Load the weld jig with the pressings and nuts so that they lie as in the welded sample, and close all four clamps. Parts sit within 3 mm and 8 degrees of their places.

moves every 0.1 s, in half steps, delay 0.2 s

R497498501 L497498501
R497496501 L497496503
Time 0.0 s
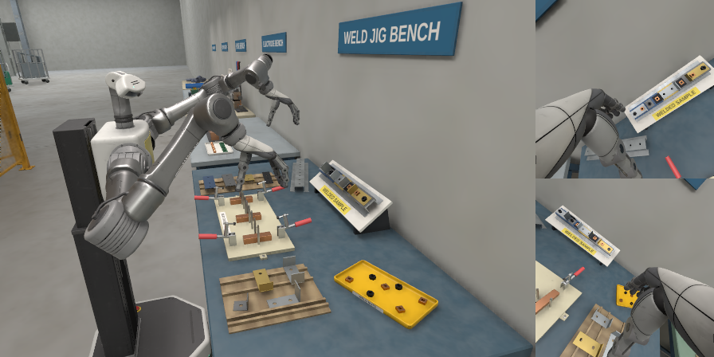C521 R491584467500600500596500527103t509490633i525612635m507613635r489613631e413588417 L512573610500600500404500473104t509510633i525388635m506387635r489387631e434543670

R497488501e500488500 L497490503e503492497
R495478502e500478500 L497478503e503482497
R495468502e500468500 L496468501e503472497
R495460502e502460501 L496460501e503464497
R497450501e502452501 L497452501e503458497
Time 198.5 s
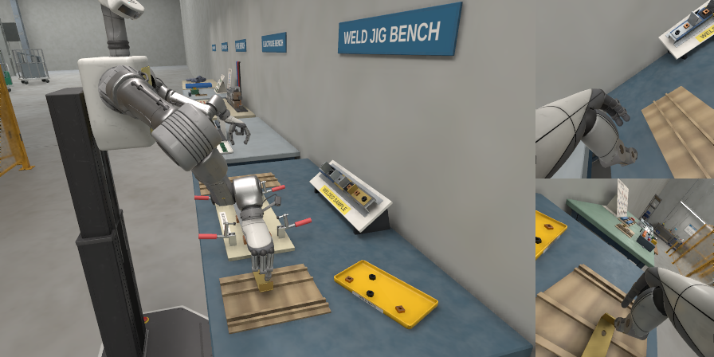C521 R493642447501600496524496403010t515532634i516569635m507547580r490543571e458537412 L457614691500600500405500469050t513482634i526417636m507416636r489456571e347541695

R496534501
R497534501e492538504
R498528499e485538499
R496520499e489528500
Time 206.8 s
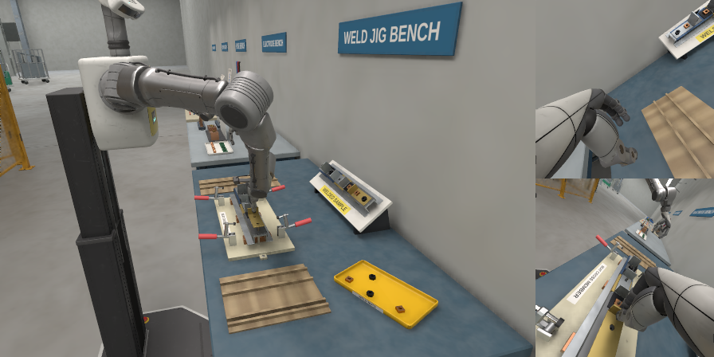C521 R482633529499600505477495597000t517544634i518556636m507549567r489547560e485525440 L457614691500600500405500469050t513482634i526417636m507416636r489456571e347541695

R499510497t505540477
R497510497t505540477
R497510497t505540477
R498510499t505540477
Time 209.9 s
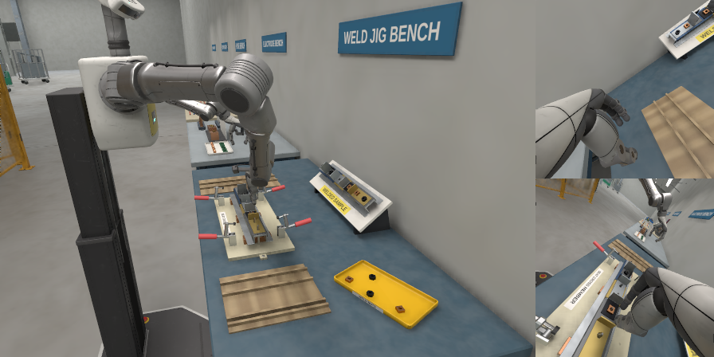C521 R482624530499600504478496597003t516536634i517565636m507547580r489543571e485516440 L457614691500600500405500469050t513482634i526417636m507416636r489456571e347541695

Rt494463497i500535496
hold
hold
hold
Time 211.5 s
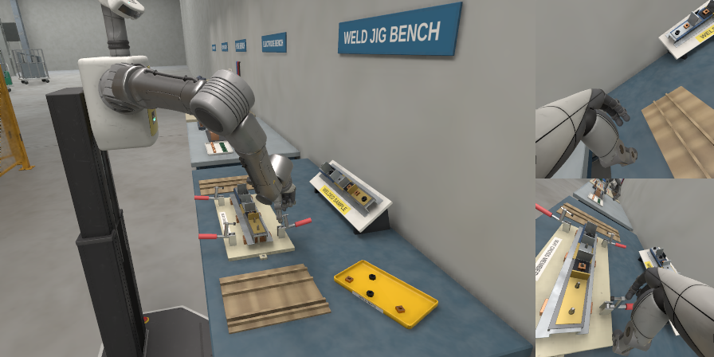C521 R509631509500600503531497595036t513514628i516585626m507547580r489543571e474524425 L457614691500600500405500469050t513482634i526417636m507416636r489456571e347541695

R585522437499550497500t501507499i501495500
R585522435499550497500i501497500
R585522437498550499500t500504500i500499500
R585522437498550499500t500498500i500498500
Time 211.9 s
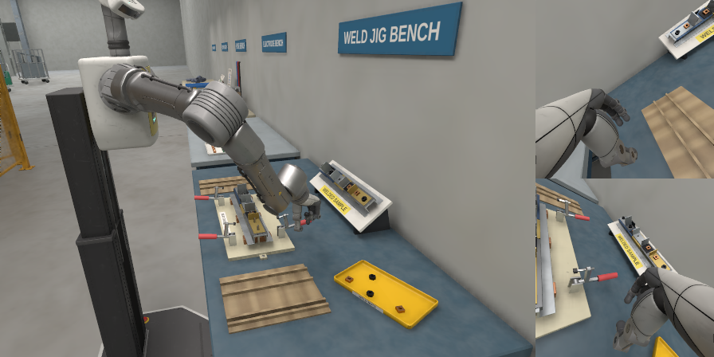C521 R527636496500600502562498578019t515524622i517573624m507547580r489543571e471529423 L457614691500600500405500469050t513482634i526417636m507416636r489456571e347541695

R585520437499548497500t499499500i500496499
R585520437499550497500t500501500i500499500e518524526
R584520439498550499500t500501500i500499500
R584520439498548499500t500505499i500497499m500500499r500500499
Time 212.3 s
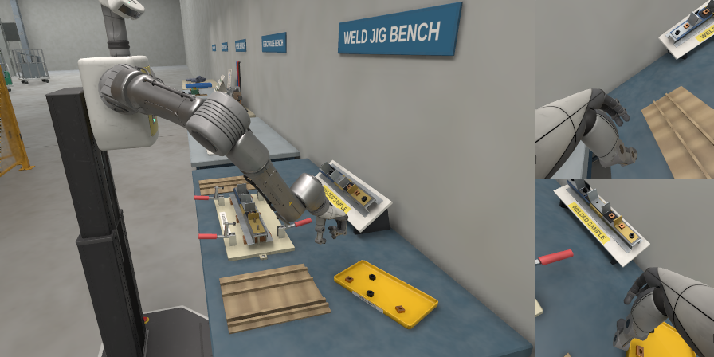C521 R545641482500600501586499552017t516525622i518571624m507547580r489543571e472534425 L457614691500600500405500469050t513482634i526417636m507416636r489456571e347541695

R583520441498548499500t500501500i500501500m500500501r500500501
R572520448498542499500i500501500
R558520457496534499500t500501501i499503501r500500501
R538520471496524499500i500501500
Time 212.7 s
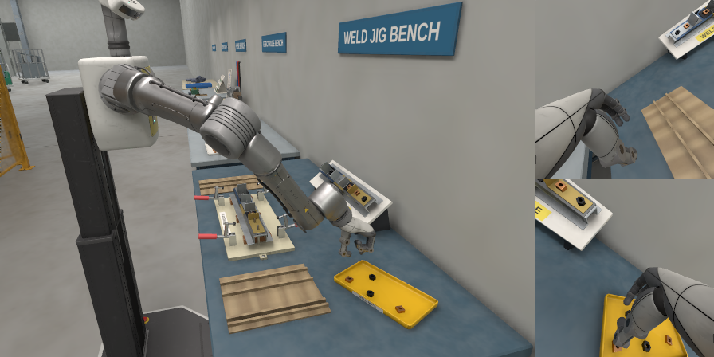C521 R563646469499600501598501519013t516528622i518569623m507547579r489543571e478538433 L457614691500600500405500469050t513482634i526417636m507416636r489456571e347541695

R523518485499514497500
R509510493499506497500t500501500
hold
hold
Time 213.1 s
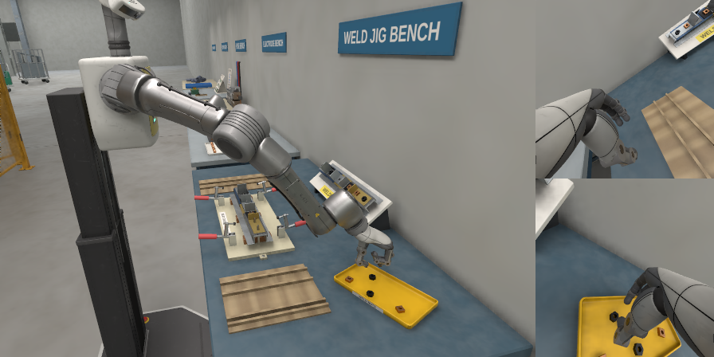C521 R572650462499600501600501500014t516529623i518572623m507547580r489543572e482543440 L457614691500600500405500469050t513482634i526417636m507416636r489456571e347541695

hold
hold
hold
hold
hold
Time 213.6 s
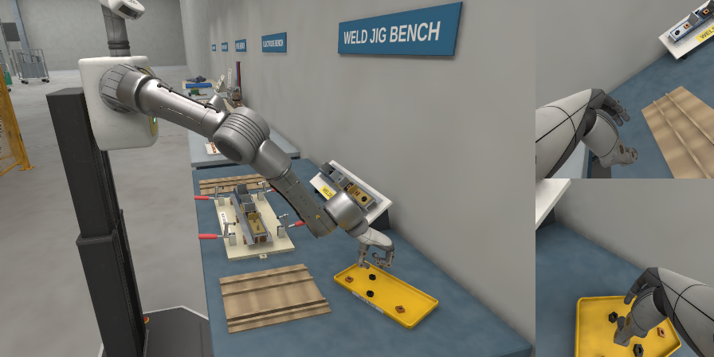C521 R572651462500600500600500500013t516530623i518572623m507547580r489543572e482544441 L457614691500600500405500469050t513482634i526417636m507416636r489456571e347541695

hold
R496518501500504500500
R493536502
R493542502
R496534501501502498500
R498524499
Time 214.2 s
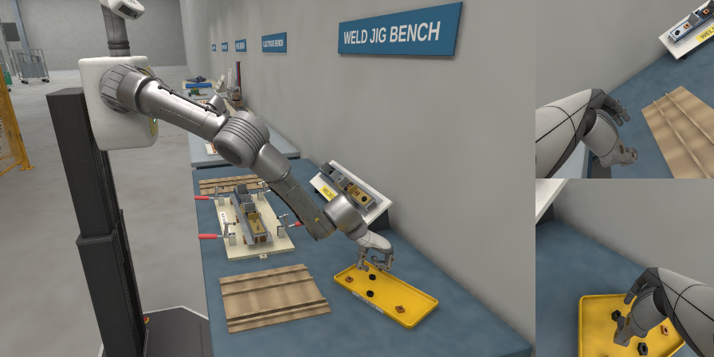C521 R572654462499600500600501498013t516530623i518572623m507547580r489543572e481548442 L457614691500600500405500469050t513482634i526417636m507416636r489456571e347541695

R498516499
hold
hold
hold
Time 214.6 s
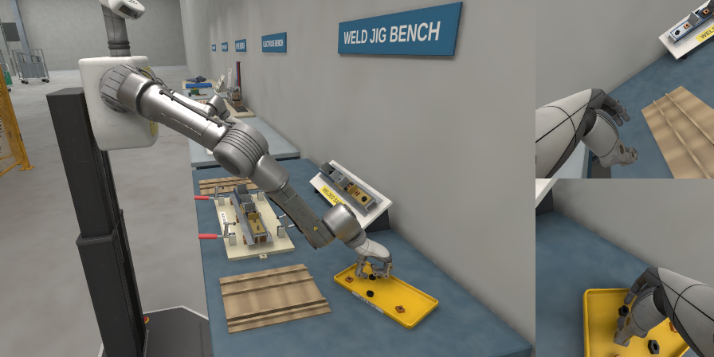C521 R572660463500600501600500497013t516530622i518571623m507547580r489543572e480554444 L457614691500600500405500469050t513482634i526417636m507416636r489456571e347541695

Ri499501501
R496502499t501503500i500498501
Rt501505500i500496501
hold
Rt501505500i501495500
